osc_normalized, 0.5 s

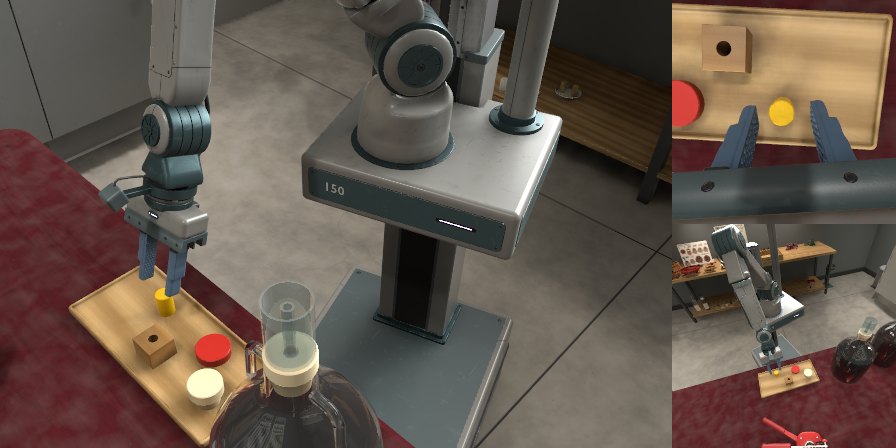R 437 -210 69, 32 -7 -94, -19 -98 1, 42. Camera 942 305 754, -68 -33 -65, -43 90 0

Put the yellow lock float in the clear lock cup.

[0.007, 0.012, -0.126, 0.000, 0.000, 0.000, 0.23]
